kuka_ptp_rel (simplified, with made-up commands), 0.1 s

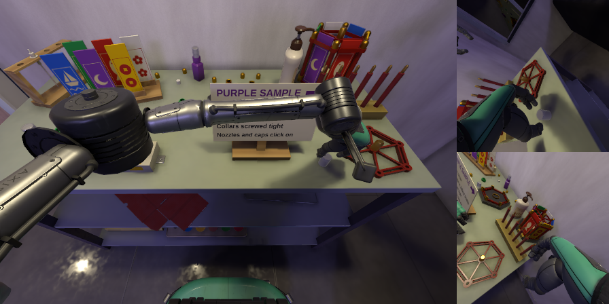R joints 80 65 -22 64 82 -98 -37, 539 -526 1050, -1 0 -100, 87 49 0, 38, tips 15 20 124, 23 73 125, 6 73 125, -10 40 66, -21 39 60. L joints 90 -5 -87 82 57 -57 8, 454 -258 852, 28 5 -96, -18 98 0, 36, tips 15 -21 125, 24 -72 126, 6 -73 125, -10 -40 66, -21 -39 60. Torso joints 182. Base. Head 0 40. Camera 171 0 1219, 61 0 -79, 0 -100 0

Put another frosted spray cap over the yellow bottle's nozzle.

R: GRIP(38.2)
L: PTP_REL {A1 -0.66, A2 -0.03, A3 -0.42, A4 -0.44, A5 -0.32, A6 0.69, A7 -0.43}
L: GRIP(31.7)
L: SET_little({little_x -1.2, little_y 0.0, little_z 1.0})
